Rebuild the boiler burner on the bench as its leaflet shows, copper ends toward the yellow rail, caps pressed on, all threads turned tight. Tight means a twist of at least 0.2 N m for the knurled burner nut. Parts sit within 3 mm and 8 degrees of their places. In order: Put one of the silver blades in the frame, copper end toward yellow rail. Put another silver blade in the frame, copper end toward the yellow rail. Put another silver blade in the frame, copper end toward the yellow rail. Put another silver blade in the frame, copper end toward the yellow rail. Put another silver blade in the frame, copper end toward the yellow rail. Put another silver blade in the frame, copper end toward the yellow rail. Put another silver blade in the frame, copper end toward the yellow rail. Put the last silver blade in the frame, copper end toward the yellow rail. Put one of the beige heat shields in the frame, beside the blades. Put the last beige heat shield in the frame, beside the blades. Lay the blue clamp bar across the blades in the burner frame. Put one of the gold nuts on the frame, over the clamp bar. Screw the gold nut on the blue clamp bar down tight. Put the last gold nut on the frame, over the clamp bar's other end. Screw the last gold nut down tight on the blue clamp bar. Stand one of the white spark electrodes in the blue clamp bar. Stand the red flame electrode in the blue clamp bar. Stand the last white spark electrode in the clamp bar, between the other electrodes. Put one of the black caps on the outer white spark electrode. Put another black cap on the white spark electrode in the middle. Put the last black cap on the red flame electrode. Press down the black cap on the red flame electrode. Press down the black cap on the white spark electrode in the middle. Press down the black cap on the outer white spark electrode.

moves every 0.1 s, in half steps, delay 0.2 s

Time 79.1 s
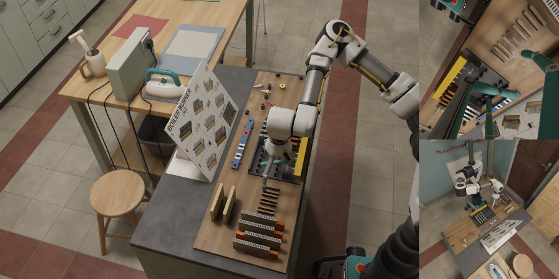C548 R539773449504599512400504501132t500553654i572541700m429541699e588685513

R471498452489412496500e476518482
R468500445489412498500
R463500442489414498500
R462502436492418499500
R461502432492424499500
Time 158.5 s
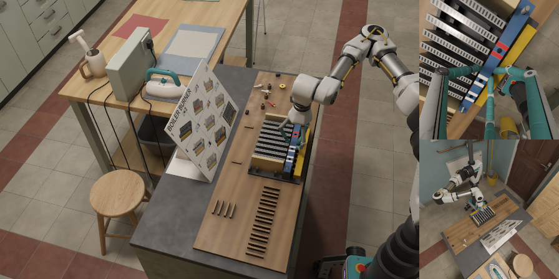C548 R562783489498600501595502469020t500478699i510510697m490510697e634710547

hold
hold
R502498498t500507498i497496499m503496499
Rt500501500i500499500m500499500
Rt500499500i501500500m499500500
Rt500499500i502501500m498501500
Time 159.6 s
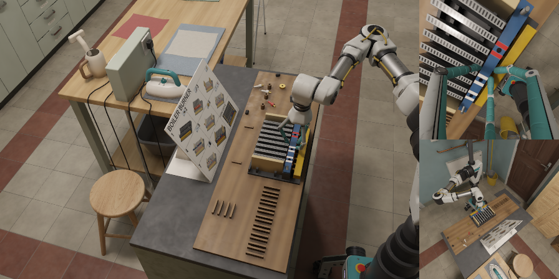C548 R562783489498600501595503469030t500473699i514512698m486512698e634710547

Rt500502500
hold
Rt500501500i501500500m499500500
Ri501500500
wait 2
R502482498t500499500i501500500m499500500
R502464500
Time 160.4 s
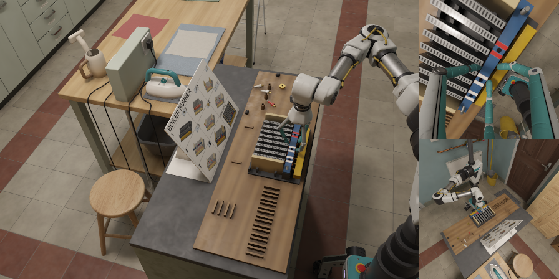C548 R562783489498600501595503469039t500474700i522513699m477514699e634710547

R502440512500508500500
R505428530500518500500
R509438559498538500500
R511456583498554500500
R513478595498568500500
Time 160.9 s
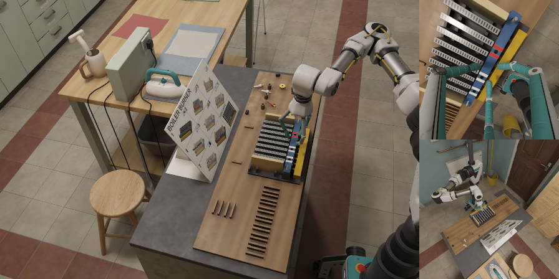C548 R562773494497600501591503460041t500473700i523513699m477514699e638708547

R514490597500574498500
R513496593500578498500
R511498594500582498500
R511498592500582498500
R510498590500582500500
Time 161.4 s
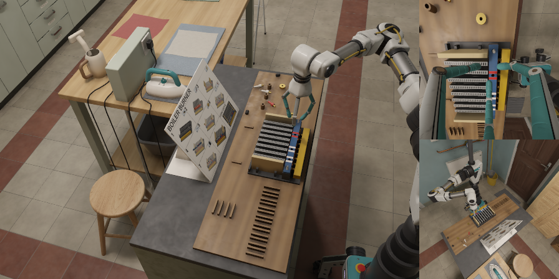C548 R565770515498600500557501418041t500473700i523513699m477514699e650711549

R512500589500582500500
R512506589500580500500
R511526583500576498500
R509548572500570498500
R506568546500560500500
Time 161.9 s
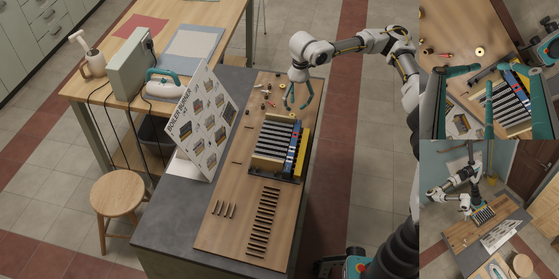C548 R567772535499600500500500400041t500473700i523513699m477514699e657714549

R504574524502546500500
R503566506502528500500
R502552500
R502530498
hold
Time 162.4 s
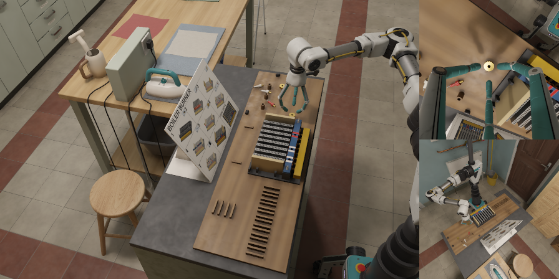C548 R568785541500600500470500405041t500473700i523513699m477514699e659717549

hold
hold
R502510498
R502524498
R502534498
R502532498
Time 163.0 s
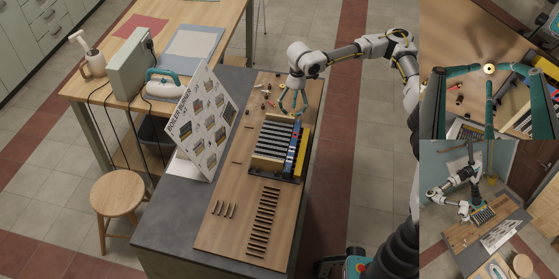C548 R568789541500600500469500405041t500473700i523513699m477514699e660717549

R502522498
hold
hold
hold
hold
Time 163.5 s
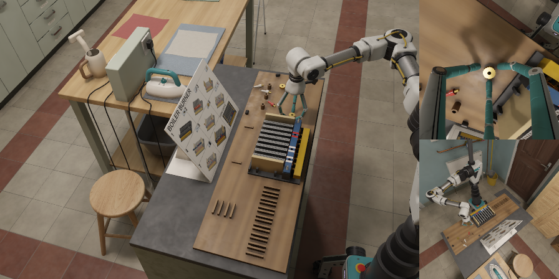C548 R568795541500600500469500405041t500473700i523513699m477514699e660718549

Rt500506500i495497500m505497500
Rt500511500i490494500m510494500
R501496496500502500500t500512500i490494500m510494500
Rt500503499i496498499m504498499
Rt500506498i491495497m508495497
Rt500511496i486492494m514492494
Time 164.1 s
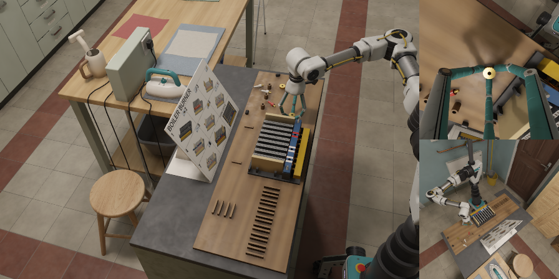C548 R568795541500600500468500405023t500482700i516509700m484509700e660718549

Rt500512496i485491494m515492494
hold
Ri485491494m514493495
Rt500510497
hold
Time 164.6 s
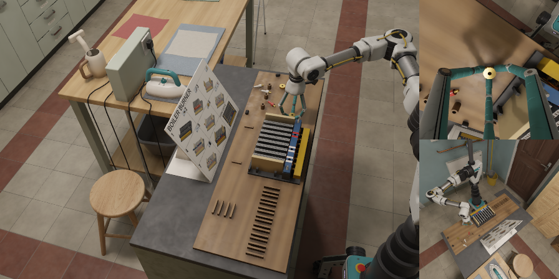C548 R568795541500600500468500405020t500484699i515509699m485508699e660718549

hold
R502482498
R502462498
R502434498500504502500
R501412496500512500500
R499392486500526500500
R495386470500540500500
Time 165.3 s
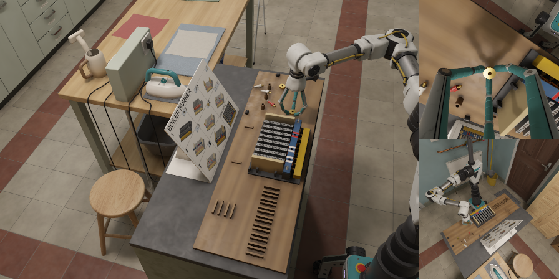C548 R568786541499600500466500406020t500484699i515509699m485508699e660717549

R489406441500550500500
R484436411500558498500
R480468392500562498500i485490494m514494495
R477486384500566498500e447484500
R479494384500568500500e447482498
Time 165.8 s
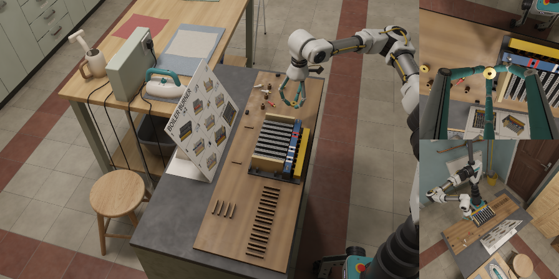C548 R565769528499600500435500424020t500484699i515509699m486508699e653714549

R479496384498570500500e444482494
R479496386498570500500e440484493
R477498386498570500500e435484490
R477498386498570500500e430482486
R479496384498570500500e428480483
